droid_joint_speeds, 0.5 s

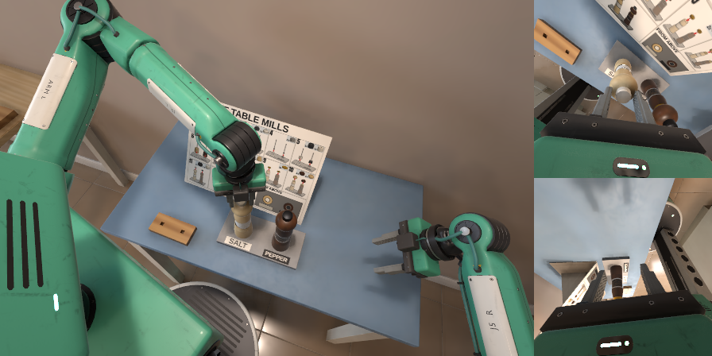R joints 73 71 -64 107 -63 95 -78, 482 -343 182, -22 45 -86, -90 -44 0, 60. L joints 116 19 -101 121 -69 76 140, 395 -2 208, -1 -1 -100, 69 -73 0, 38. Torso joints 572. Base. Camera 158 -213 806, 46 28 -84, 57 -82 4

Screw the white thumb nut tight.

[0.00, 0.00, 0.00, 0.00, 0.00, 0.00, 0.00, 0.46, 0.00, 0.00, 0.00, 0.00, 0.00, 0.00, -0.01, 0.95, 0.000, 0.000, 0.000, 0.000]
